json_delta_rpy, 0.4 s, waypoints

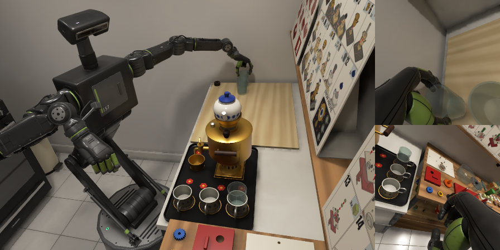R 391 -298 257, 0 0 -100, 100 0 0, 8, tips 17 31 106, 18 64 108, 7 43 74, -10 41 66, -22 39 60. L 342 818 98, -1 -1 -100, -65 -76 1, 58, tips 15 -10 125, 24 -82 125, 6 -82 125, -10 -40 59, -21 -40 54. Base. Camera 1006 -640 827, -52 65 -56, 82 56 -12

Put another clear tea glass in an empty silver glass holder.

{"right": {"position": {"x": 0.1, "y": 0.0, "z": 0.0}, "thumb": {"thumb_x": -0.7, "thumb_y": -0.1, "thumb_z": 0.7}, "index": {"index_x": 0.0, "index_y": -0.1, "index_z": -0.1}, "middle": {"middle_x": 0.0, "middle_y": 0.1, "middle_z": 0.2}, "ring": {"ring_x": 0.0, "ring_y": 0.0, "ring_z": 0.1}, "little": {"little_x": 0.2, "little_y": 0.0, "little_z": 0.0}}, "left": {"position": {"x": 1.5, "y": -0.2, "z": 43.4}, "rotation": {"roll": 0.1, "pitch": -0.6, "yaw": -1.8}, "grip": 0.44, "thumb": {"thumb_x": 0.5, "thumb_y": -14.1, "thumb_z": -1.2}, "index": {"index_x": -0.7, "index_y": 7.3, "index_z": 0.2}, "middle": {"middle_x": -0.1, "middle_y": 7.5, "middle_z": -1.1}, "ring": {"ring_x": -0.1, "ring_y": -0.1, "ring_z": -1.3}, "little": {"little_x": 0.0, "little_y": -1.0, "little_z": -2.0}}}
